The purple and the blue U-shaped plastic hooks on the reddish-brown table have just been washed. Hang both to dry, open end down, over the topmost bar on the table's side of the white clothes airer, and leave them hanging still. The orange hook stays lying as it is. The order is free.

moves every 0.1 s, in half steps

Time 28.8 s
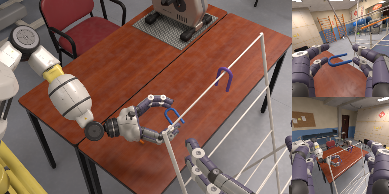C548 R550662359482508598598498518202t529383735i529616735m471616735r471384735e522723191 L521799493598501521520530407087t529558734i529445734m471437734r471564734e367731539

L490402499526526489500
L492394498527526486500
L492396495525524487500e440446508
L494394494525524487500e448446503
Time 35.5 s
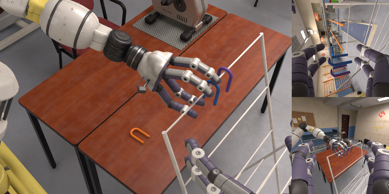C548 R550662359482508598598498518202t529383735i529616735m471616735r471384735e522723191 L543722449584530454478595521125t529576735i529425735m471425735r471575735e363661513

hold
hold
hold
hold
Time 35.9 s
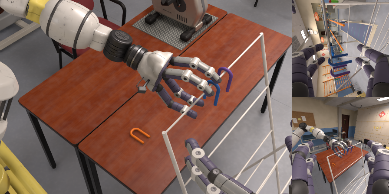C548 R550662359482508598598498518202t529383735i529616735m471616735r471384735e522723191 L543722449584530454478595521129t529577735i529423735m471422734r471578734e363661513

L488496507
L471490515
L451482520
L434478523
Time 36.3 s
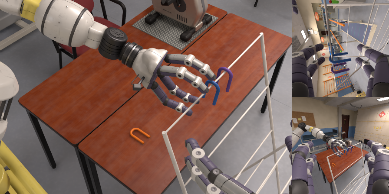C548 R550662359482508598598498518202t529383735i529616735m471616735r471384735e522723191 L538720451584529454478595521129t529577735i529423735m471422734r471578734e357659514

L419476525
L409474523
L409474519499500503500
L417476512
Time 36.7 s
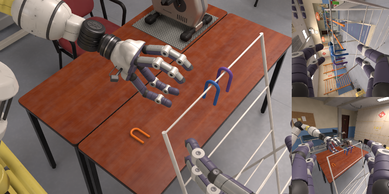C548 R550662359482508598598498518202t529383735i529616735m471616735r471384735e522723191 L519714457585529455478595521129t529577735i529423735m471422734r471578734e337655515

L431482506
L448488503
L466494502
L480494502
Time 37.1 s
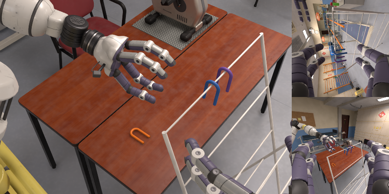C548 R550662359482508598598498518202t529383735i529616735m471616735r471384735e522723191 L507711458585529455478595520129t529577735i529423735m471422734r471578734e324651514

L491498501
L497500499
hold
hold
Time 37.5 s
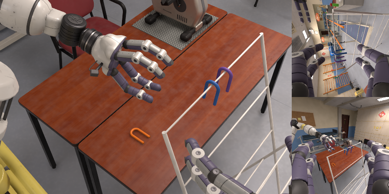C548 R550662359482508598598498518202t529383735i529616735m471616735r471384735e522723191 L505710458584530455477595521129t529577735i529423735m471422734r471578734e323650512

hold
hold
hold
hold
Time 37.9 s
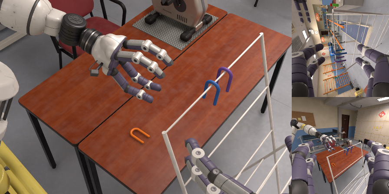C548 R550662359482508598598498518202t529383735i529616735m471616735r471384735e522723191 L505710458584530455477595521129t529577735i529423735m471422734r471578734e323650512

hold
hold
hold
hold
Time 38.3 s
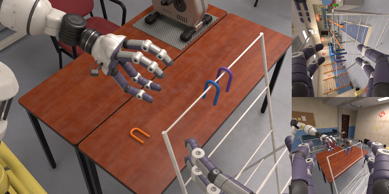C548 R550662359482508598598498518202t529383735i529616735m471616735r471384735e522723191 L505710458584530455477595521129t529577735i529423735m471422734r471578734e323650512

done
